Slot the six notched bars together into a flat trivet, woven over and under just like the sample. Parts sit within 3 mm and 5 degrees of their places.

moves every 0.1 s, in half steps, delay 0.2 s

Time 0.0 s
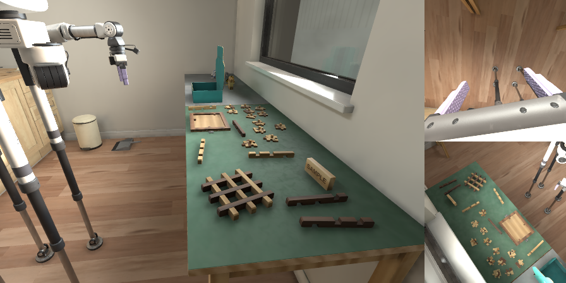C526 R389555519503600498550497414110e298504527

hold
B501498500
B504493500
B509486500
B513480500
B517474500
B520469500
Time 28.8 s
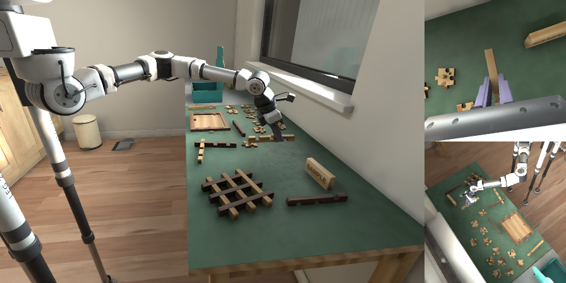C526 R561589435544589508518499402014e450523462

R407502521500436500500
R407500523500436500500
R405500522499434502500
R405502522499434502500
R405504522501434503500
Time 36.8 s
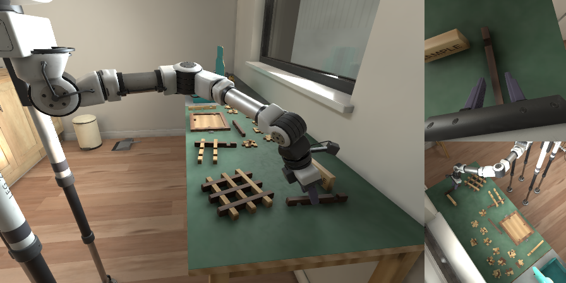C526 R570604369543590505514499401039e481532427

hold
R500502500
hold
hold
R500500500500500500461
hold
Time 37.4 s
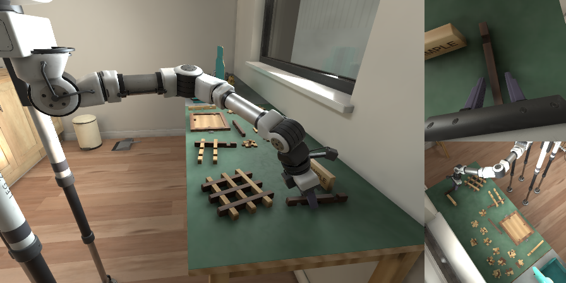C526 R571606369543590505514499401039e481533427

hold
hold
hold
hold
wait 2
R500498500
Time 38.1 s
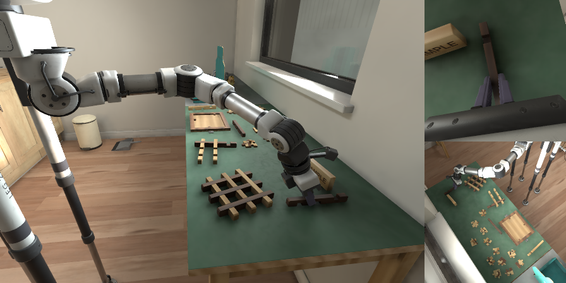C526 R571606369543590505514499401014e481533427

R500490500
R500476500
R500458500
R500444500
R498442499
R498448499
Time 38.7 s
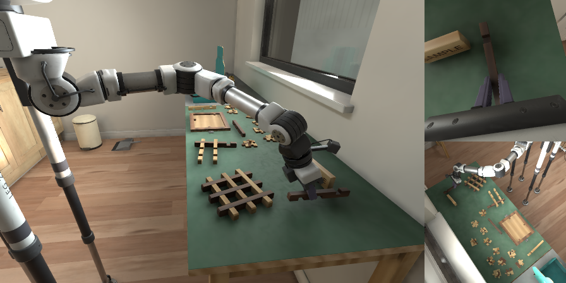C526 R571596369543590505514499401014e481529427

R500460500
R500476500
R500490500
hold
hold
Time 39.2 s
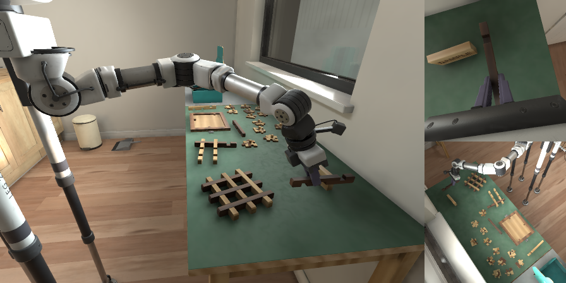C526 R570589369543590505514499401014e480524428

R497484503
R490466509
R475448524500502500500
R459440542500504500500
R442448559500504500500
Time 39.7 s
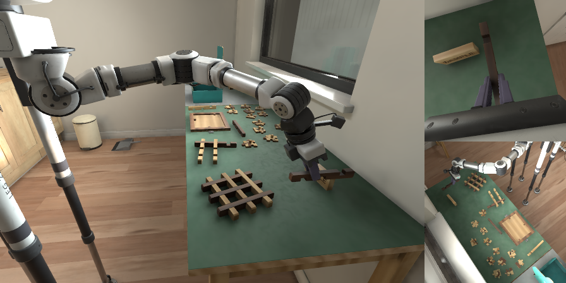C526 R568582372544590505513499401014e478521431

R432462567500504500500
R429480570499504502500
R428494572501504503500
R427500574502504501500
R425502573500506500500
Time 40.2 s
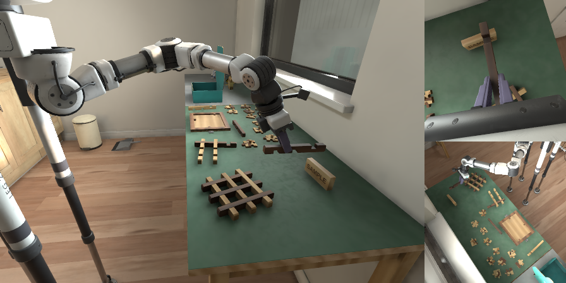C526 R548573391544590503509499400014e461514451

R425502573
R427502574501504503500
R427510574501506503500
R425520573
R425532573500504500500
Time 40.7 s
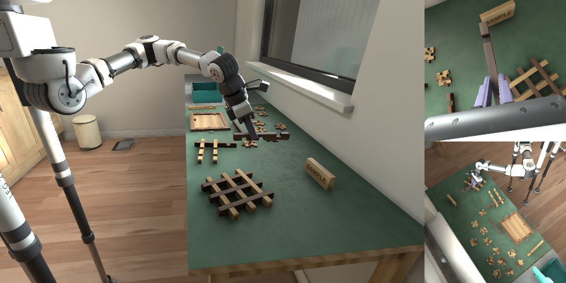C526 R528575412544590501504500400014e437513468

R427542574502506501500e398514534
R427550574502506501500
R428554572502504501500
R429554569500504500500
R436552563
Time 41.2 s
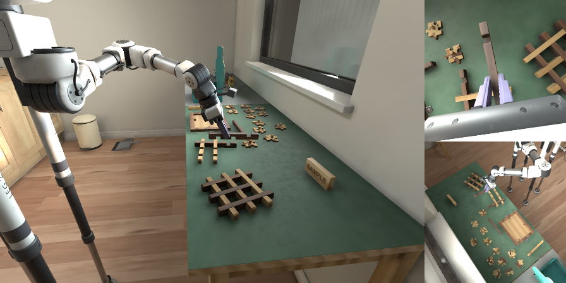C526 R510585430544590500500500400014e408519477

R453548548501502503500
R468542530501502503500
R483532517
R493520506
R499510502
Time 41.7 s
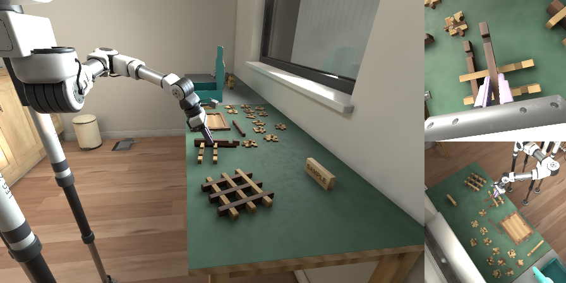C526 R498597441544590499498500400014e393525478

hold
hold
hold
R499502497498500499500
R496504494
R495508496498498499500
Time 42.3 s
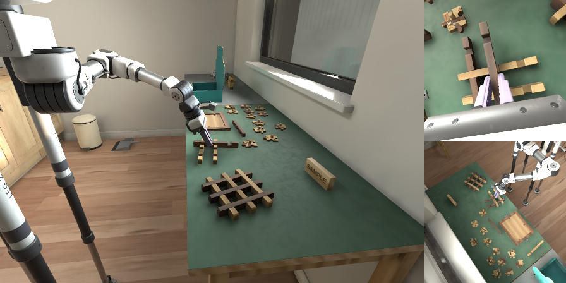C526 R498599441544590499498500400014e392526478

R498512499
R500514500
R501512498
hold
hold
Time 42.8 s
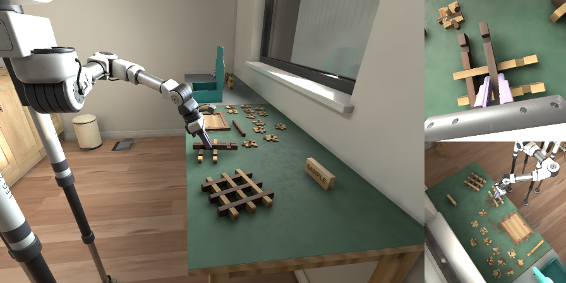C526 R498602440544590499499499400014e392528478

hold
R497502501
R497502501499500502500
R500504500
R500508500
R500512500
R499512502500502500500
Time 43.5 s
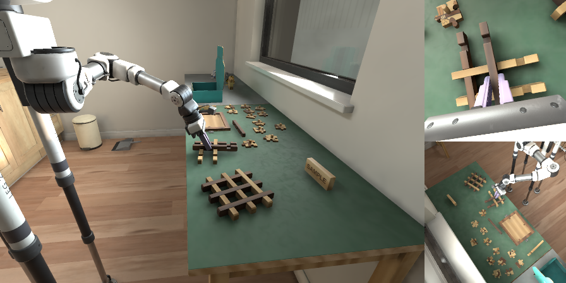C526 R497603440543590498499499400014e392529478

R499516502
R497520501
R500514500
hold
hold
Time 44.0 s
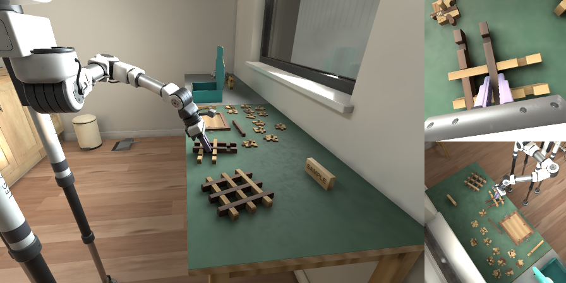C526 R497606440544590498498499400014e392530479

R500500500500500500521
hold
hold
hold
hold
hold
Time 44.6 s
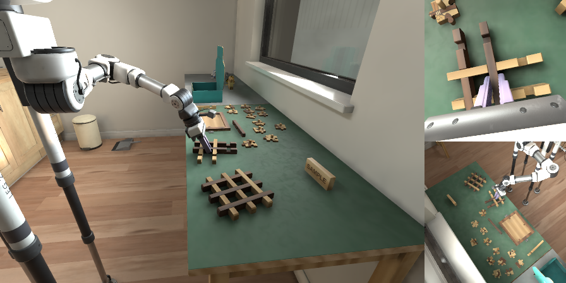C526 R497606440543590498498499400028e392530479

hold
hold
R500490500
R501478498
R501460498
R500446500
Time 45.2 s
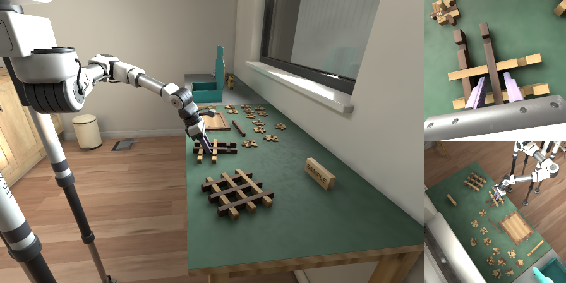C526 R497602440543590498498499400035e392529478

R500444500
R500450500
R500464500
R500478500
R500490500
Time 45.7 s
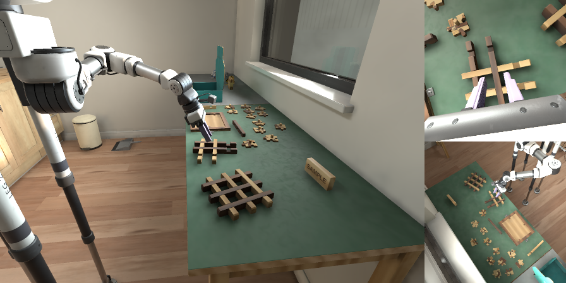C526 R497590440544590498498499400035e391521477

R500496500
hold
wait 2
B500501500
B501504500
B501508500
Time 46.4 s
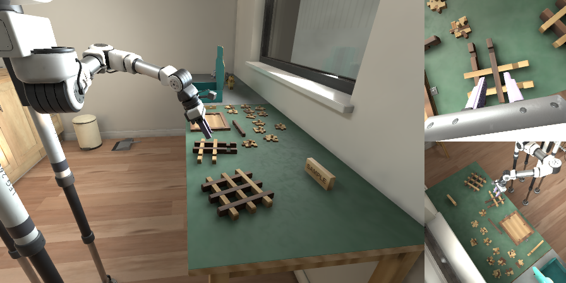C526 R497589440543590498498499400035e390520477

B502512500
B502515500
B503518500
B503520500
B504523500
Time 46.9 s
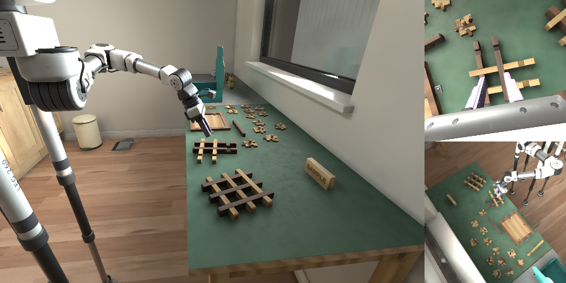C526 R496589446543590498498499400035e390520484

B504526500
B505529500
B505532500
B505534500
B505535500
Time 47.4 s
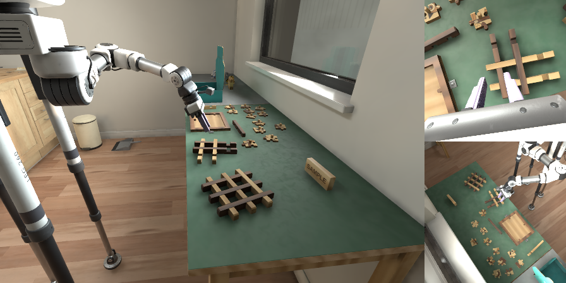C526 R495589460543590498498499400035e388520499

B506537500
B506539500
B507541500
B507542501
B507543501
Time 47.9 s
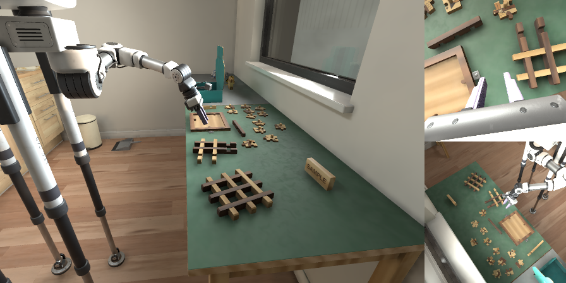C526 R492589481543590498498499400035e385520520

B507544500
B507545500
B507545500
B507544500
B507544500
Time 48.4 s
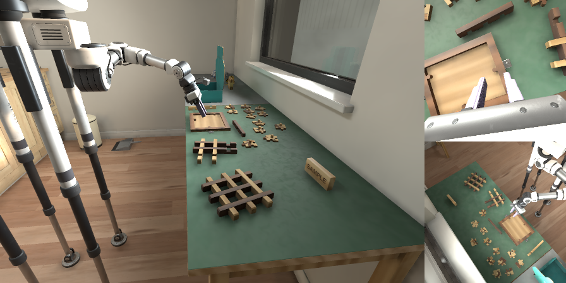C526 R489589508543590498498499400035e382520545

B507544500
B507544500
B506543500
B506541500
B506539500
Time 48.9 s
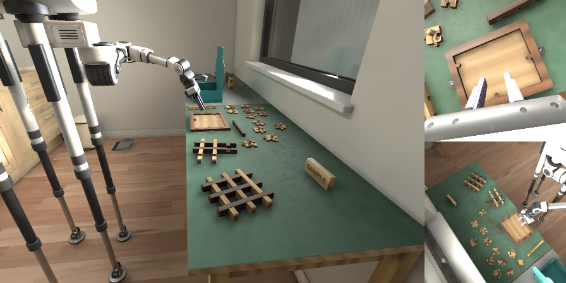C526 R486589532543590498498499400035e379520569

B506538500
B506537500
B506535500
B505532500
B505530500
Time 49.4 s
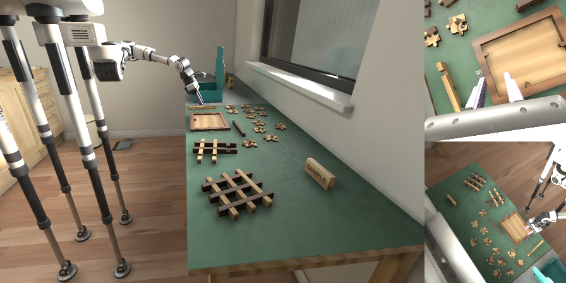C526 R483589553543590498498499400035e376520590

B504527500
B504525500
B503522500
B503519500
B503516500
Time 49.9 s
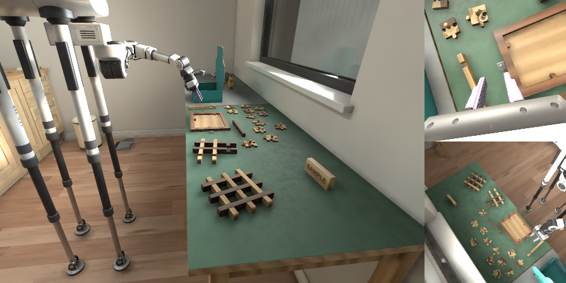C526 R481589566543590498498499400035e374520604

B502513500
B501509500
B501506500
hold
hold
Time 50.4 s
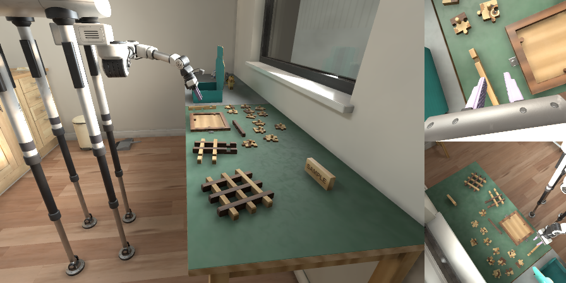C526 R480589574543590498498499400035e374520611

hold
hold
hold
R498508510500492500504
R494514519500484500500
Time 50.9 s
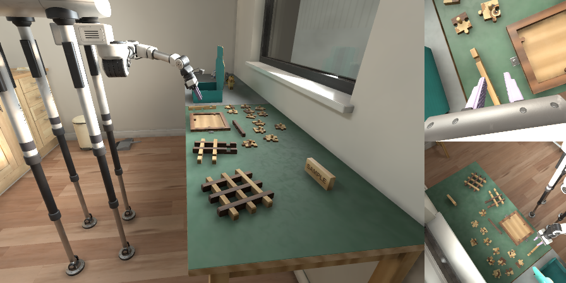C526 R480589574543590498498499400035e374520611

R491522529502474501500
R488526534503468499500
R492522525503478499500
R496518511502490501500
R499510504
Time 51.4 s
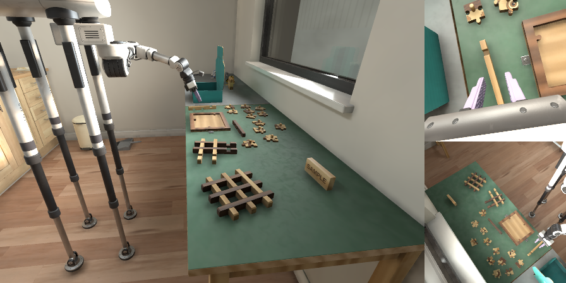C526 R478594581543590508519500402039e372523611

hold
hold
R499502497497500501500
R497508497
R495514496
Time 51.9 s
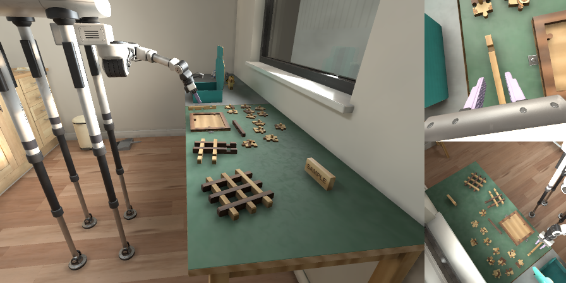C526 R478596581542590509520500402039e373523611

R495520496497498501500
R497526497
R498530499
R498528499
R500524500
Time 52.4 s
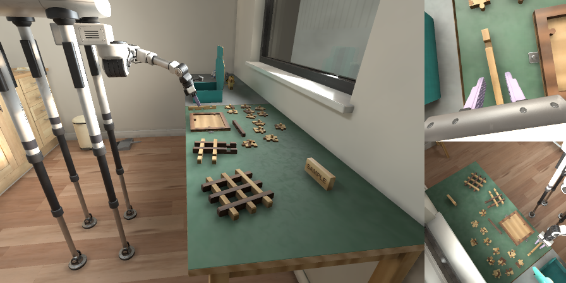C526 R477603580541591508521499402039e373527612

R500518500
R500512500
hold
hold
hold
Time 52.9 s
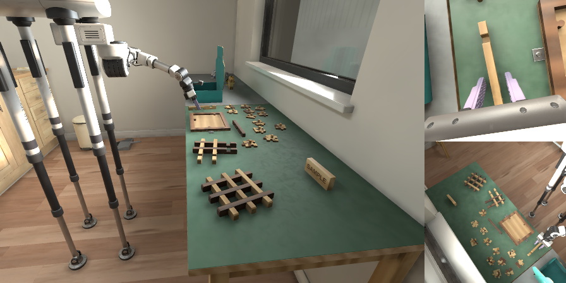C526 R477606580542591508521499402039e373530612

R500500500500500500461
hold
hold
hold
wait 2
R500494500
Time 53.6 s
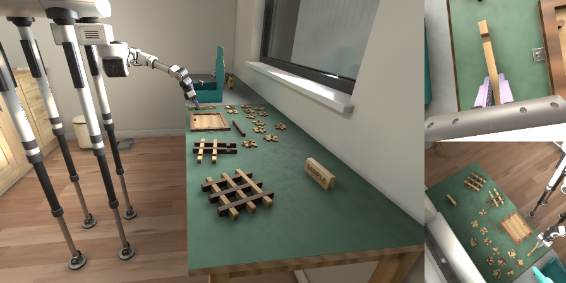C526 R477606580542591508521499402014e373530612

R500484500
R500468500
R500450500
R500442500
R500444500
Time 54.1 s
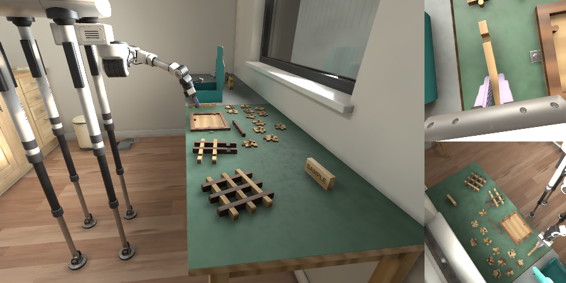C526 R477599580542591508521499402014e372526612

R500454500
R500468500
R500482500
hold
hold
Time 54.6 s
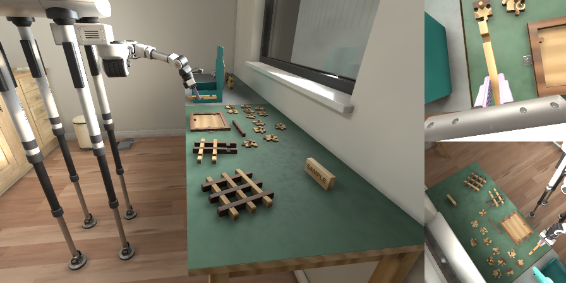C526 R477589580541591508521499402014e371520611

hold
R502500494500502500500
R506498485500506500500
R514496460500514500500
R519498437500524500500
R526500414500534500500
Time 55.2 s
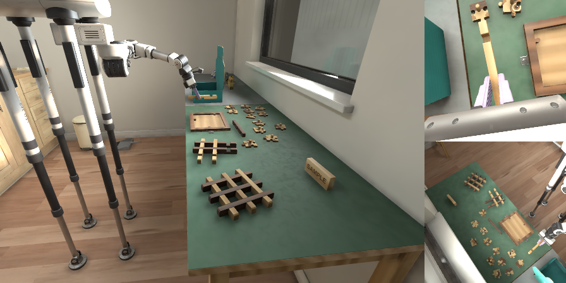C526 R478588576542591505516499401014e374519611

R531500396500540500500
R534500389500542500500
R534502389500544500500e589500493
R534500389500544500500
R532500388501544498500
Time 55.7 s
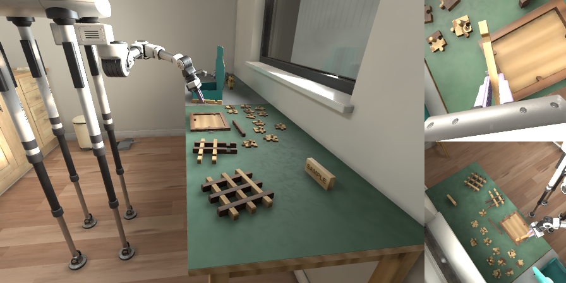C526 R487588546540591489475499403014e394520611

R534500389499544497500
R534500389498542499500
R534500389500542500500
R534500389500544500500
R534500389500544500500
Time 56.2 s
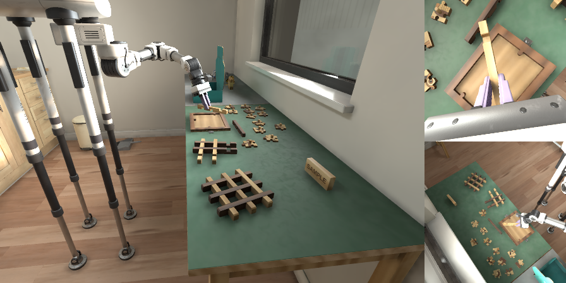C526 R496588515533591474438500422014e421522603

R532498388500542500500
R532500388498542499500
R533500391499544497500
R533500391501544498500
R531500390500542500500
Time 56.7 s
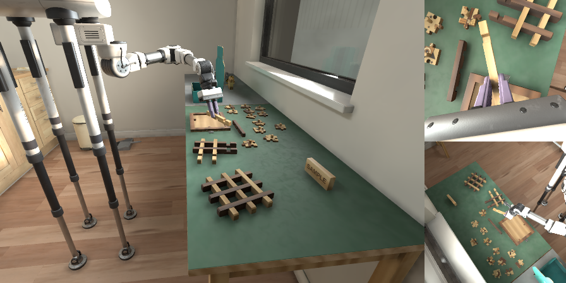C526 R505588484519591462411500454014e446526586

R534502389498542499500
R533504391499542497500
R531516396501540498500
R528528403500536500500
R523536427500528500500
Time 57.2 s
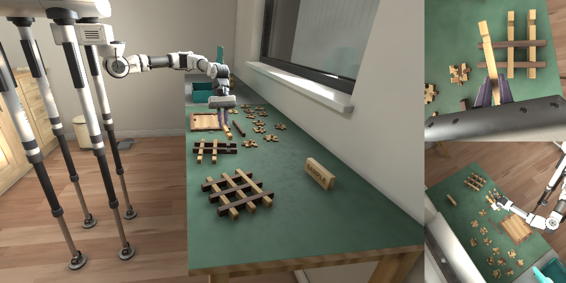C526 R513590457505591458401500488014e465533560

R514536454501518498500
R508528480499508497500
R503520493
R502512501500500500500
hold
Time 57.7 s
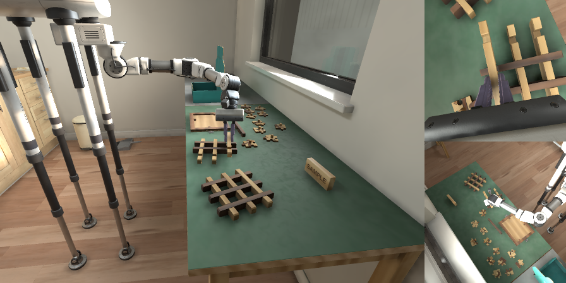C526 R517599446499590457400500504014e469539547

hold
hold
R497500501499500502500
R497502503
R497506503499498502500
R499510504
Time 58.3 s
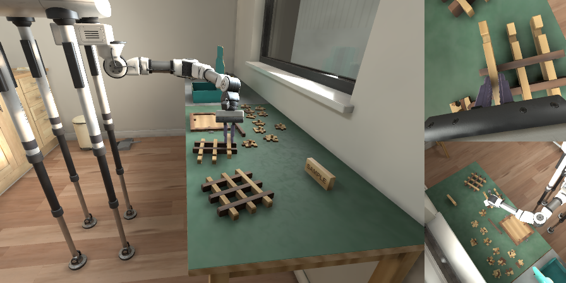C526 R516599446498590457400499504014e469539547

R499512502499500502500
R500512500
hold
R500502500
hold
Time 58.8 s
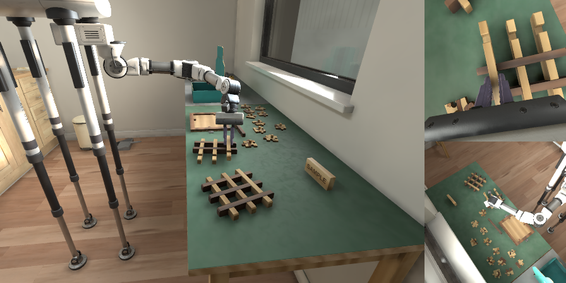C526 R516602446497590457400498503014e469541547

hold
R500502500
R500504500501500498500
R500506500
R500510500
R500512500500498500500
R500512500
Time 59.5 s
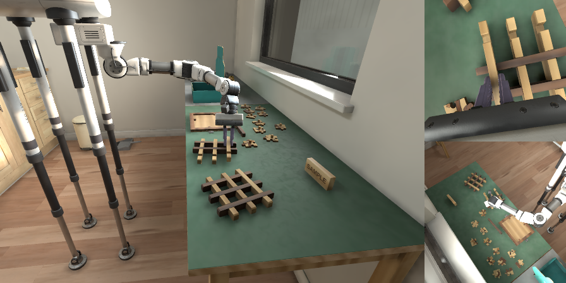C526 R516604446498590457400499503014e469541547

R500512500
R500510500
R500506500
hold
hold
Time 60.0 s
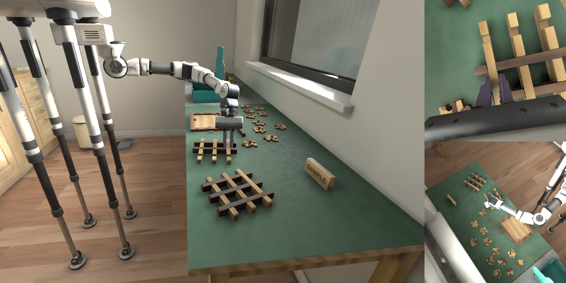C526 R516606446498590457400499503014e469543547

R500502500500500500521
hold
hold
hold
hold
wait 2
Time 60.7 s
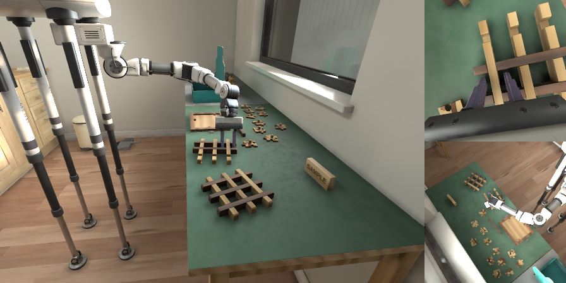C526 R516606446498590457400499503035e469543547

hold
R500484500
R500466500
R502448505
R505438515500498500504
R514444536500494500500
R524458559500492500500
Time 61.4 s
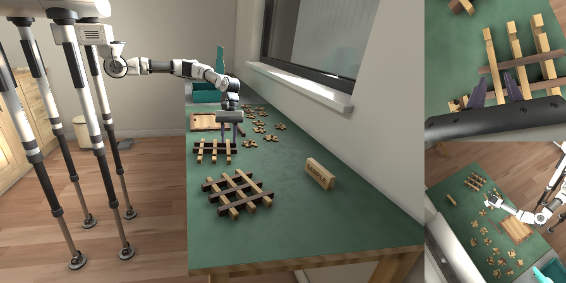C526 R517594449499590457400500501035e469538549

R532480582497490501500
R538494597498488499500
R540500604498486499500
R541500603498486499500
R540504600498486499500
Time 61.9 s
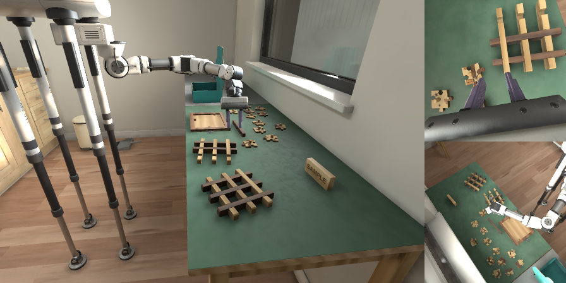C526 R527590473504590456400500490039e463536563

R534510591498488499500
R526518569500490500500
R518522546
R509520521500498500500
R503514508
